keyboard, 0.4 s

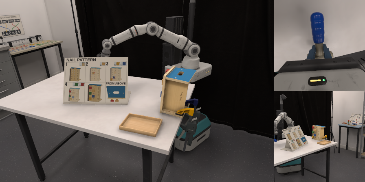R -297 497 1484, -24 97 6, -89 -24 39, 25. Base. Camera 570, -2 43 90, 100 4 0

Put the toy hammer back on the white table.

> a21 f41 w11 i2 q7 x15
